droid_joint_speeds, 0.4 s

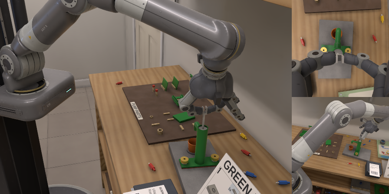R joints 11 45 5 63 -13 102 -72, 703 4 220, -13 40 -91, 88 46 7, 9, tips 0 -19 157, 30 106 172, 0 14 160, -30 103 174. Torso joints 740. Camera 818 -793 675, -31 83 -46, 94 35 0

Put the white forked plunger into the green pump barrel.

[-0.01, 0.02, -0.01, 0.08, 0.06, -0.15, 0.06, 1.00, 0.000, 0.000, 0.000, 0.000, 0.000, 0.000, 0.000, 0.000, 0.000, 0.000, 0.000, 0.000, 0.000]
